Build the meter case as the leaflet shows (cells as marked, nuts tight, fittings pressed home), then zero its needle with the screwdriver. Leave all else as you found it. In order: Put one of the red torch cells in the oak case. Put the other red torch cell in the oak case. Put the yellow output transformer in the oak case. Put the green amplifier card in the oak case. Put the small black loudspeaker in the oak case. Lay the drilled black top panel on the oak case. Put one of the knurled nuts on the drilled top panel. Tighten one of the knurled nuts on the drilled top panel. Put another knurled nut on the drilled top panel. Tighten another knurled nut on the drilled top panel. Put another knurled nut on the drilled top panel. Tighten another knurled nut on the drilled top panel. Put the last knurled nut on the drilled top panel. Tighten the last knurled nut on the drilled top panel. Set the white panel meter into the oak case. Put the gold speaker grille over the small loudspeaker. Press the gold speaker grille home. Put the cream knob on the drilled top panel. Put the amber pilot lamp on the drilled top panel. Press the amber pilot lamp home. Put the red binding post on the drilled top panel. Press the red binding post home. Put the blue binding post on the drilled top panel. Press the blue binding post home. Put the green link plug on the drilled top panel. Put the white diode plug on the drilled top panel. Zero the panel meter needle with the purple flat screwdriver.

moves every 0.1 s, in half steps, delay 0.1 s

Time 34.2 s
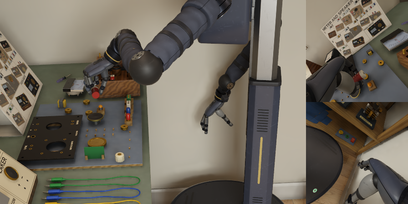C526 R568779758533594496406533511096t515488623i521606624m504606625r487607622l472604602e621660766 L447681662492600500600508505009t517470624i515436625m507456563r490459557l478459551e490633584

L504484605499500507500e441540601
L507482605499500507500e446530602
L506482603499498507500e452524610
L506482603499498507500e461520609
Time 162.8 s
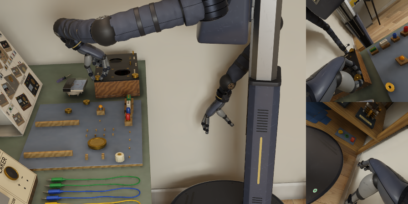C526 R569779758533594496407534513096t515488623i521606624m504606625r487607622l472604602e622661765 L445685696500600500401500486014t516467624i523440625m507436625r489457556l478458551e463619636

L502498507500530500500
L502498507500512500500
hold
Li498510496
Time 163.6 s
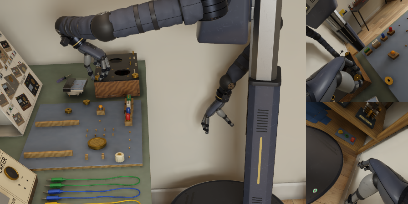C526 R569779758533594496407534513096t515488623i521606624m504606625r487607622l472604602e622661765 L444685696500600499401500511014t515467624i524441624m507436625r489457556l478458551e462618641

hold
hold
Lt498476491i499507498m498514494
Lt499492497i500502499m499505498
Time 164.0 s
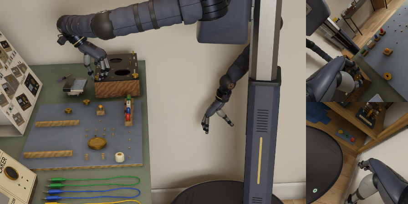C526 R569779758533594496407534513096t515488623i521606624m504606625r487607622l472604602e622661765 L444685696500600500403501523014t515467624i524441624m507436625r489457556l478458551e462618643

Lt500501500i500499500m500499500
Lt500502500i499498500m501498500
Lt499503500i499497500m501497500
Lt499503500i500497500m501496500
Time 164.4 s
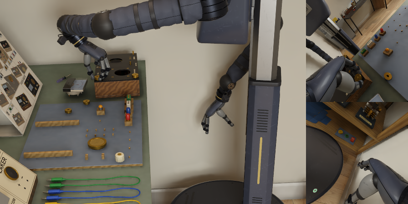C526 R569779758533594496407534513096t515488623i521606624m504606625r487607622l472604602e622661765 L445684696501600500403501524020t517471625i524438625m507435625r489457556l478458551e462618644

L502500501t498506499i500493500m500495500r500502503l500502504
Lt499506499i500492500m499497500r500501503l500501503
L500500497t499504500i500495501m499499500r500502506l501502506
L500500497t500501500l501500503
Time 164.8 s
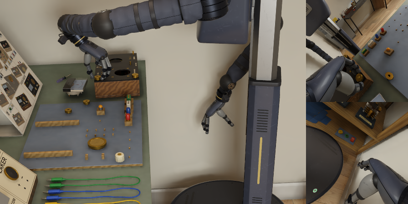C526 R569779758533594496407534513096t515488623i521606624m504606625r487607622l472604602e622661765 L445684697501600500403501524030t515476624i524432625m507430625r490458558l478460553e462618644

L500500497500496500500i500501500l500500503
L500500500500476500500t500499500r500500502l500500502
L500500500500456500500r500500502
L500500497502446501500e500502452
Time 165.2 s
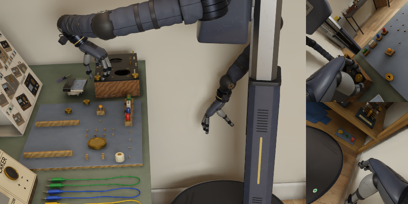C526 R569779758533594496407534513096t515488623i521606624m504606625r487607622l472604602e622661765 L445684697500600500401500512032t515477624i524431625m506430625r490459563l478460558e463619640

L500500497502448501500t500499500r500500502l501500501
L500498500500468500500
L500500503500488500500
Ll500501501
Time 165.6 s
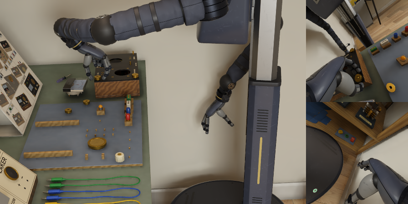C526 R569779758533594496407534513096t515488623i521606624m504606625r487607622l472604602e622661765 L445684696500600500402500483031t515476624i524431625m506430625r490459565l478460559e463620634

hold
L500500497
L499498494
L499498494
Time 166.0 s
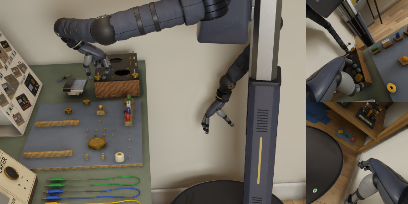C526 R569779758533594496407534513096t515488623i521606624m504606625r487607622l472604602e622661765 L445684696500600500402500482031t515476624i524431625m506430625r490459565l478461560e463620633

hold
hold
hold
Lt500492500i500507500m500509500
Lt500489500i500511500m500512500
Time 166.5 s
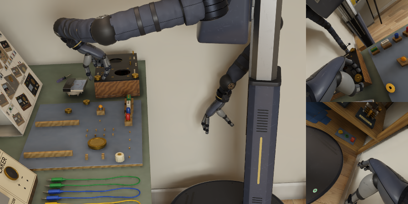C526 R569779758533594496407534513096t515488623i521606624m504606625r487607622l472604602e622661765 L445684696500600500402500482031t515476624i524431625m506430625r490459565l478461560e463619633

Lt500489500i500511500m500512500
Lt500501500i499499500m500501499
Lt501493497i499498499m499504496r500500499l501499498
Lt502485494i499502498m499507495r500500497
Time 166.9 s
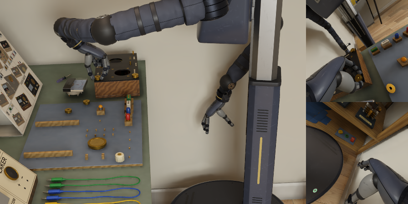C526 R569779758533594496407533513096t515488623i521606624m504606625r487607622l472604602e622661765 L445684696500600500402500482019t515471624i523437625m507435626r490459565l478461559e463619633

Lt502482494i499506498m499509496l501499497
Lt501483495i499508498m500512496r500500497
Lr500500497l501500498
Lt500490497i499504499m500509497l501500498
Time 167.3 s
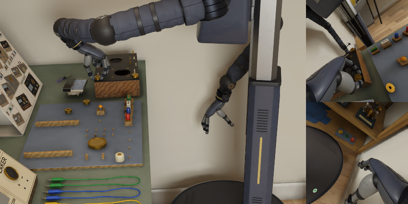C526 R569779758533594496407534513096t515488623i521606624m504606625r487607622l472604602e622661765 L445684696500600500402500482016t515468624i523439625m507435626r490459562l479460556e463620633

Lr500500497l500500498
Lt501489497l500500498
Li500503499r500499497l500500498
L499500502500510500500t501482494i499506498m499512495l500499498
L499500502500532500500t502480493i499507498r500499498l500499498
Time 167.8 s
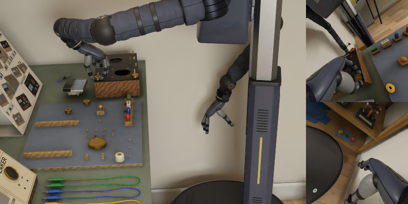C526 R569779758533594496407534513096t515488623i521606624m504606625r487607622l472604602e622661765 L445684696500600500401500483017t515469624i523439625m507436626r490459558l479460553e463620633

L499500502500536500500t501479493i499508498m499514495r500499498
Li499508497l500499499
Li499509497r500499499l500499499
L501500498500500500500t498477491i498511496m500514494r500499499
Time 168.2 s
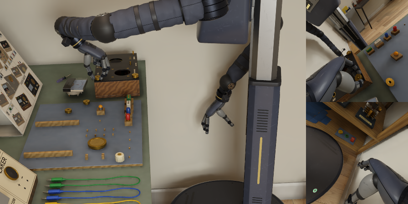C526 R569779758533594496407534513096t515488623i521606624m504606625r487607622l472604602e622661765 L445684696500600500400500501015t518468624i523439625m506437626r490458556l478459552e463619638

Lt498480493i499509497m500512495
L500500500500512500500i499508497
L500500500500532500500t498480493
L500500500500536500500t498477491i498509497m499514494e499488527
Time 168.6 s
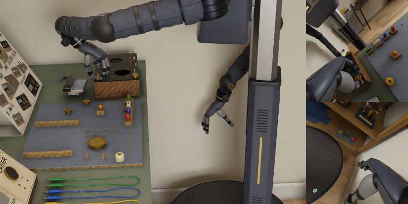C526 R569779758533594496407534513096t515488623i521606624m504606625r487607622l472604602e622661765 L445684696500600501400500507015t517468624i524440624m507437626r490457556l478458551e463619639

Lt497480493i499508498m499512495
hold
Lt497477491i499510497m500513494
Lt498474489i498511496m500515493
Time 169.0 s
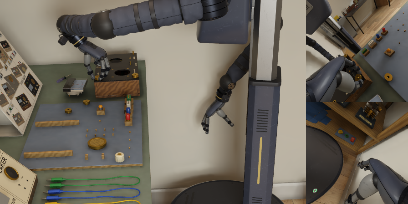C526 R569779758533594496407534513096t515488623i521606624m504606625r487607622l472604602e622661765 L445684696500600500402500519014t517468624i524440625m506437626r490457556l478458551e462618642

L500500500500512500500t498471487i497512495m500516492
L500500500500534500500
L502500501499536502500
L502500501499520502500
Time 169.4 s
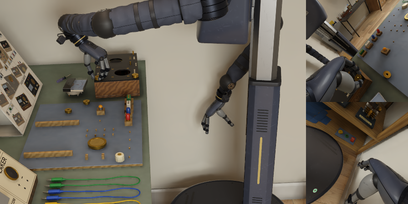C526 R569779758533594496407534513096t515488623i521606624m504606625r487607622l472604602e622661765 L444684696500600500407500536014t517468624i523440625m507437625r490457556l478458551e462617645

hold
hold
L502500501500520500500
L502500501500538500500
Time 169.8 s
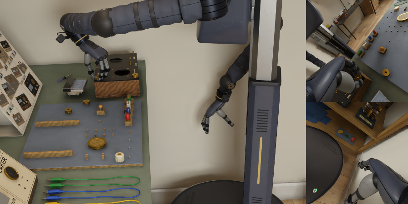C526 R569779758533594496407534513096t515488623i521606624m504606625r487607622l472604602e622661765 L444684696500600500410500543014t517468624i523440624m507437625r490457556l478458551e462617646

L502498501498530499500
hold
L502500501500504500500t496471487m498515493
hold
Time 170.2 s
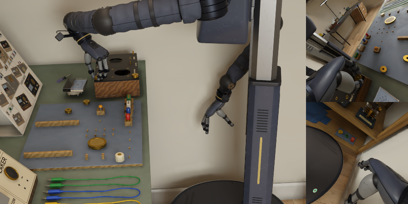C526 R569779758533594496407534513096t515488623i521606624m504606625r487607622l472604602e622661765 L444684696500600499416501555014t518468624i523440625m507437625r490457556l478458551e463617649

hold
L502500501500522500500
L504500501500538500500e500488510
L504498501500530500500t495472487
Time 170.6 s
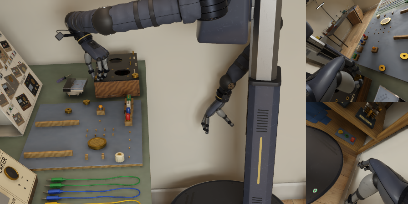C526 R569779758533594496407534513096t515488623i521606624m504606625r487607622l472604602e622661765 L444684696500600500423500563014t518467624i523440625m505438625r490457556l478458551e463617649

hold
Lt493472488m501514494
hold
L504500501500504500500
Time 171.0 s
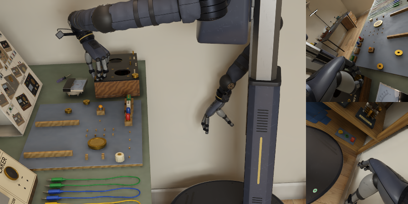C526 R569779758533594496407534513096t515488623i521606624m504606625r487607622l472604602e622661765 L444684696500600500428500570014t518468624i523440625m506438625r490457556l478458551e463615650

L504500501500522500500t492472487
L504498501500538500500
L504500501500530500500
L504500501
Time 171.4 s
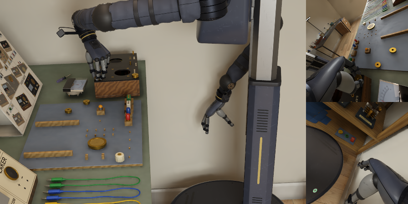C526 R569779758533594496407534513096t515488623i521606624m504606625r487607622l472604602e622661765 L444684696500600500441500581014t518468624i523440625m506438625r490457556l478458551e463614651

Lt491471487i499512495
hold
L504500501500504500500
L504500501500518500500t490472487i498510496
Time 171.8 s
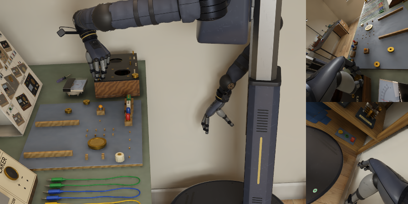C526 R569779758533594496407534513096t515488623i521606624m504606625r487607622l472604602e622661765 L444684696500600500443500582013t518468624i524441624m506438625r490457556l478458551e463614651

L506498502500530500500
L506498502498524499500
hold
hold
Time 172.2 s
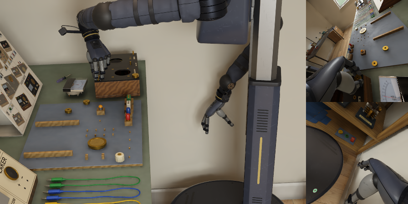C526 R569779758533594496407534513096t515488623i521606624m504606625r487607622l472604602e622661765 L444684696500600499455501589013t518467624i523442624m506438625r490457556l478458551e463613652

Lt496480492i499506498m500512495
Lt496493498i500502500m500504499
Lt500501500i500499500m500499500
Lt499502500i500498500m500498500
Lt498503500i500497500m500496500
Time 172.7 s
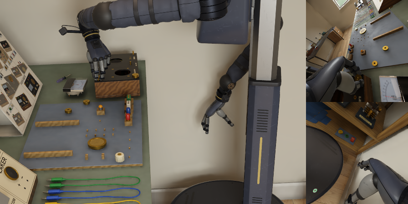C526 R569779758533594496407534513096t515488623i521606624m504606625r487607622l472604602e622661765 L444684696500600499456501590015t520469624i524440624m506437626r490457556l478458551e463613652

Lt498504500i500496500m500496500
L503500500t497507500i500492501m500494500r500500503l501502502
Lt496507500i500491501m500496500r500501504l500501503
Lt497504501i500495501r500502507l501502506
